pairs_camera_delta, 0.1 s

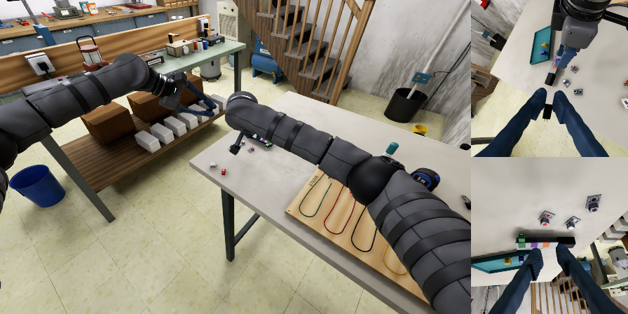R 68 -84 776, 21 14 97, -94 -23 24, 21. L -85 -160 703, 74 25 62, -26 96 -8, 10. Camera 551, 0 -72 -69

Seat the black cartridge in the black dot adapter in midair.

R: position x=-60 y=+2 z=+14 rotation rx=+0.3 ry=-0.3 rz=+0.0 | L: position x=-10 y=-30 z=-4 rotation rx=-8.5 ry=+6.6 rz=-20.1 grip=-10
